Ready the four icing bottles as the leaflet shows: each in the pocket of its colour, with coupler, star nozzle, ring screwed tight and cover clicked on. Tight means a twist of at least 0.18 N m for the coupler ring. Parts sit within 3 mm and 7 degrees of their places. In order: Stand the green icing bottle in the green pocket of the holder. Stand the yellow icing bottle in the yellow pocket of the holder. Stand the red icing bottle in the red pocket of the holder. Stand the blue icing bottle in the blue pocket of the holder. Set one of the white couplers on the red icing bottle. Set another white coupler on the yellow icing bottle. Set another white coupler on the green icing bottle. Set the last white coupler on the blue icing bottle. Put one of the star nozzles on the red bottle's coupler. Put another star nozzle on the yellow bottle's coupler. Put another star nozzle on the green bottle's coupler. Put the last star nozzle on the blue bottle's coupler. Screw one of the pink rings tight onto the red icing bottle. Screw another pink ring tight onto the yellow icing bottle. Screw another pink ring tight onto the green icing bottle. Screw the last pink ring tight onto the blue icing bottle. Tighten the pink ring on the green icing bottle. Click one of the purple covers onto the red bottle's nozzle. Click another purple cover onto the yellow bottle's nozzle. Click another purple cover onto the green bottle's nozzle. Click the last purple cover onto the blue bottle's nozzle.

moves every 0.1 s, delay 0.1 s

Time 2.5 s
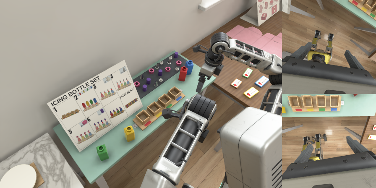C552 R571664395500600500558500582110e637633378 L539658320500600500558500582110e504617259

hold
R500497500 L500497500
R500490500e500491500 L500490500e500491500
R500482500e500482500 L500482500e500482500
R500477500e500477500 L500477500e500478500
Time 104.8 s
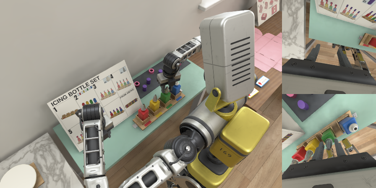C552 R535705416500600500593500538035e589658464 L460691336500600500574500567057e475656269

R500479502
R500467505
R502465514
R506475530e523485505
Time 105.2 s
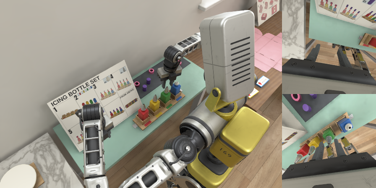C552 R535694418500600500593500538035e589654464 L460691336500600500574500567057e475656269

R508491543e533489507
R509505548e535499507
R509514548
R508518548
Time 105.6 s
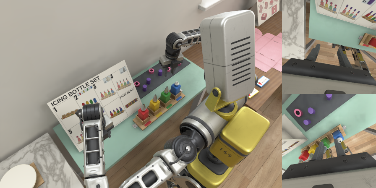C552 R538692436500600500593500538035e601650466 L460691336499600500574500567057e475656269

R508519547
R508520547
R509520547
R509519547
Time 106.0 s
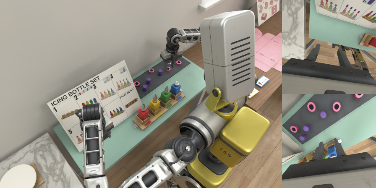C552 R541700457500600500593500538035e611655467 L460691336500600500574500567057e475656269

R508518547500500501503
R508519548
R508519548
R509519547
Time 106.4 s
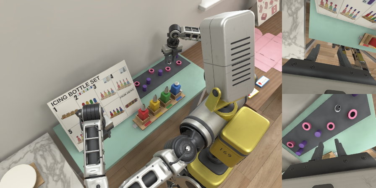C552 R545709478500600499593501538038e616659467 L460691336499600500574500567057e475656269

R508520545
R507521544
R506521538
R504519526
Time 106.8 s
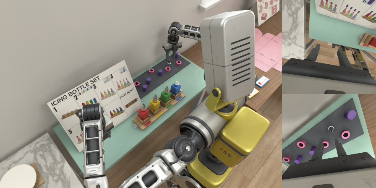C552 R549718497500600499593501538038e615662467 L460691336499600500574500567057e475656269

R502514515
R500507506501500500500
hold
hold
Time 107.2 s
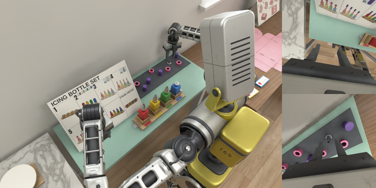C552 R549723503500600500593500538038e612665467 L460691336500600500574500567057e475656269

hold
R500500500
hold
R500506500
R500514500
R500519499
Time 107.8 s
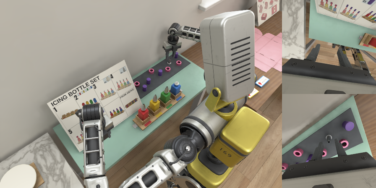C552 R549723503500600500593500538038e612665467 L460691336500600500574500567057e475656269

R500520499
R500516500
R500512500
R500507500
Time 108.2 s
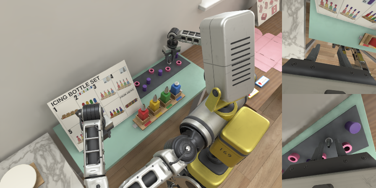C552 R549731503500600500593500538038e612668467 L460691336500600500574500567057e475656269

hold
hold
R500500500500500500463
hold
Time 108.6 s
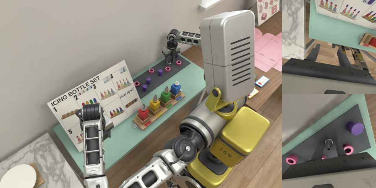C552 R549733503500600500593500538038e611669467 L460691336500600500574500567057e475656269

hold
hold
R500499500
R500493499
R500485497e504489501
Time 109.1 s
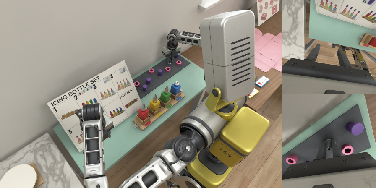C552 R549733503500600500593500538019e611669467 L460691336500600500574500567057e475656269

R500479486e510487501
R500476473
R500475462
R500476457
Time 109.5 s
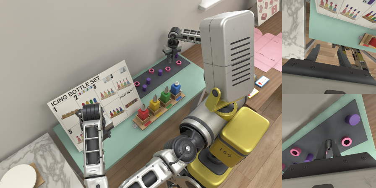C552 R549725497500600500593500538019e616664467 L460690336500600500574500567057e475656269

R500478454
R500479453
R500479453
R500478453
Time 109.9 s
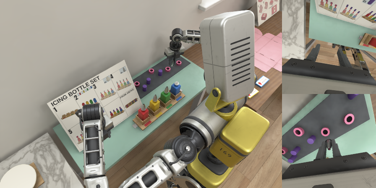C552 R550715477500600501593500538019e621661467 L460691336500600500574500567057e475656269

R500479453
R500479453
R500479453
R500479453
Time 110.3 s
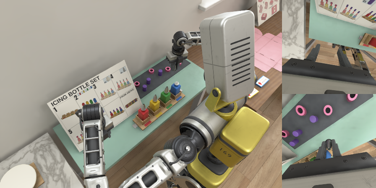C552 R550706457499600501593500538019e622658467 L460691336500600500574500567057e475656269

R500482453
R500487454e480489500
R500496465
R500506477
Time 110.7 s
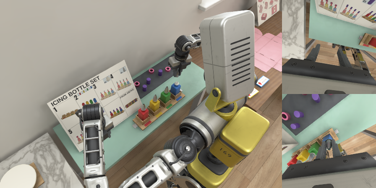C552 R550698437500600501593500538019e615654467 L460690336499600500574500567057e475656269

R500508489
R499503496
hold
R500500500
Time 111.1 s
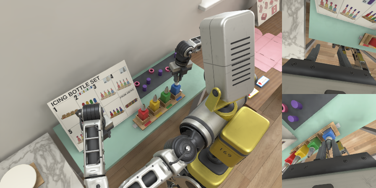C552 R550700431500600500593500538019e612654467 L460691336500600500574500567057e475656269

hold
R500506500
R500512500
R500513500
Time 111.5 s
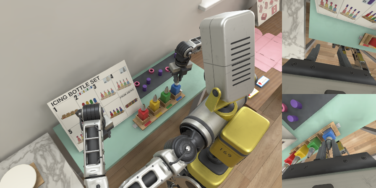C552 R550702431500600500593500538019e612655467 L460691336500600500574500567057e475656269

R500510500
R500506500
hold
hold
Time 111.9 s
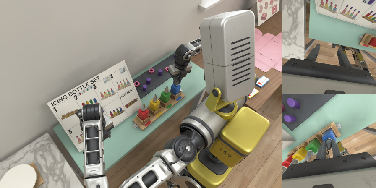C552 R550705431500600500593500538019e612657468 L460690336500600500574500567057e475656269

R500501500500500500516
hold
hold
hold
R500497500
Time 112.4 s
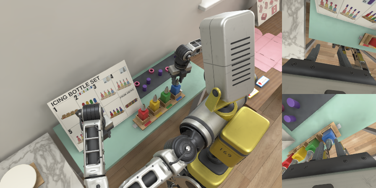C552 R550706431500600500593500538035e612657468 L460691336500600500574500567057e475656269

R500489500
R498479501
R494470502
R484470506500498500503
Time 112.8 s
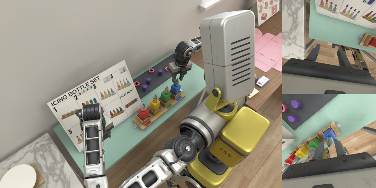C552 R550699431500600500593500538035e612655467 L460690336500600500574500567057e475656269

R470483511500495500500
R459499515500493499503
R455511517500492499500e467502496
R455517516500491500503e467504494
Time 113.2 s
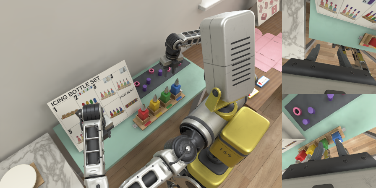C552 R536694436501600500589500545041e602652466 L460691336499600500574500567057e475656269

R455519516501492501500
R455520516501492501503
R455519517500492501500
R456520517500491501503
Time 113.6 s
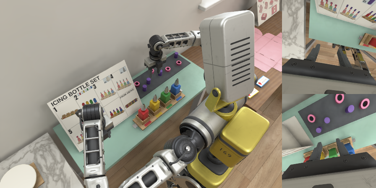C552 R516701442500600500583500556047e587654463 L460691336499600500574500567057e475656269

R457522516501491501500
R460525514501492501500
R466531512501494500500
R475534510501496500500
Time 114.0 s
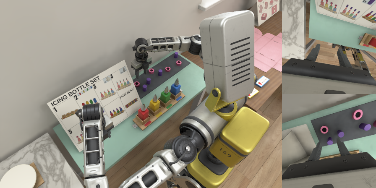C552 R499711449500600499576500565050e572658456 L460691336499600500574500567057e475656269

R486530506
R494522503
R498511502
hold
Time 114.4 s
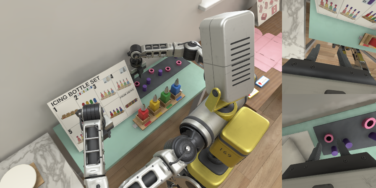C552 R493722451501600500574500567050e565664450 L460690336499600500574500567057e475656269

hold
R501508499
R501517499
R500521500
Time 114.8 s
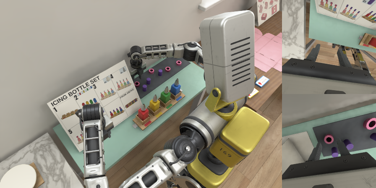C552 R494725451500600500574500567050e565665451 L460691336500600500574500567057e475656269

R500520500500500501500
R500516499
R500512500500500500460
R500506500500500500460
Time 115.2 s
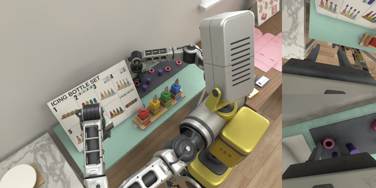C552 R494732450500600500574500567050e566669450 L460690336500600500574500567057e475656269

R500502500500500500463
hold
R500499500
R500491500
R501481498
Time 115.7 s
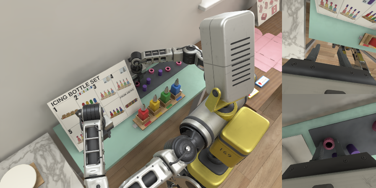C552 R494733451500600500574500567034e565670450 L460691336500600500574500567057e475656269

R507470492
R513464485
R521464477
R526469469
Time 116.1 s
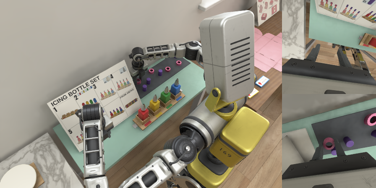C552 R496722447499600500574500567034e569664453 L460691336500600500574500567057e475656269

R529474464
R529477461499497499500
R524478459499484499500
R518477456500469499500
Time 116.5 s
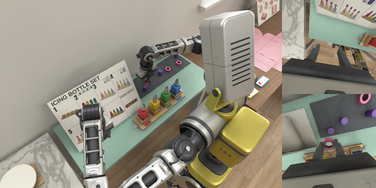C552 R508710433499600500573500568034e576659458 L460691336500600500574500567057e475656269

R508477453500461499500
R499477452499459499500
R490478453499458500500
R485480454500458500500
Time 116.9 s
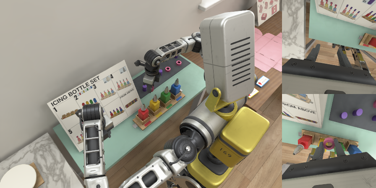C552 R513700413500600500529500596034e571654455 L460691336500600500574500567057e475656269

R481483454500460500500
R481488457500464500500
R485499468500475500500
R491507481500487500500
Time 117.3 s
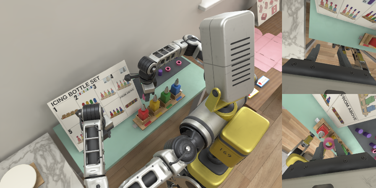C552 R506692393500600500470500595034e557650442 L460691336499600500574500567057e475656269

R496507491
hold
hold
hold
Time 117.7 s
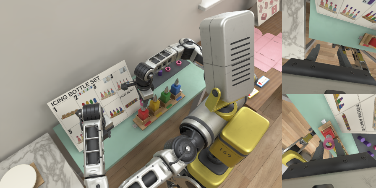C552 R503694388500600500459500591034e554651438 L460691336499600500574500567057e475656269

R501508500
R501515500
R501519500
R500519500
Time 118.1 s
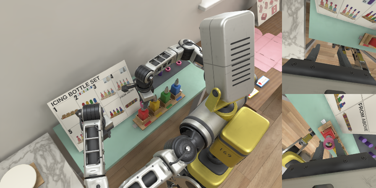C552 R503699388500600500460500591034e554653438 L460691336500600500574500567057e475656269

R500518500
R500516500
R500512500
R501509501500504501500
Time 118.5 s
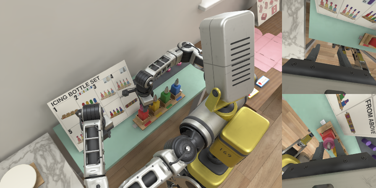C552 R503706388500600500459500591034e554656439 L460691336500600500574500567057e475656269

R500505501500524501500
R500504500500544500500
R500504500500542500500
R500504500500529500500
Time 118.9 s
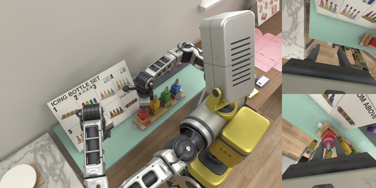C552 R503707388500600500500500600034e554657439 L460691336499600500574500567057e475656269

R500504500500522500500
R500504500500521500500
R500504500500521500500
R500504500500523500500
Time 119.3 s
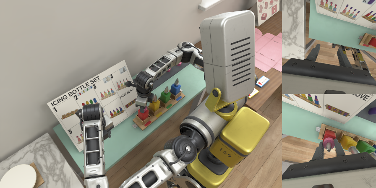C552 R503707388500600500533500595034e554657439 L460691336499600500574500567057e475656269

R500504500500537500500
R500504500500552500500
R500504500500559500500
R500504500500560500500
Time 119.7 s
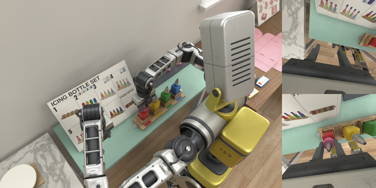C552 R503707388500600500581500559034e554657439 L460691336499600500574500567057e475656269

R500504500500561500500
R500504500500561500500
R500504500500561500500
R500505500500561500500
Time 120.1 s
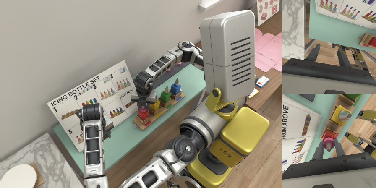C552 R503707388500600500597500474034e554656439 L460690336499600500574500567057e475656269

R500505500500561500500
R500505500500561500500
R500505500500561500500
R500505500500561500500
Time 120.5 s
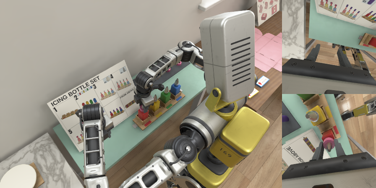C552 R503707388500600500540500408034e554656439 L460690336499600500574500567057e475656269

R500505500500561500500
R500505500500561500500
R500505500500561500500
R500505500500561500500
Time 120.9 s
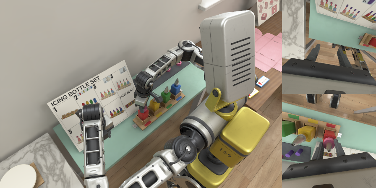C552 R503707388500600500453500412034e554655439 L460690336499600500574500567057e475656269

R500505500500561500500
R500505500500561500500
R500505500500561500500
R500505500500557500500
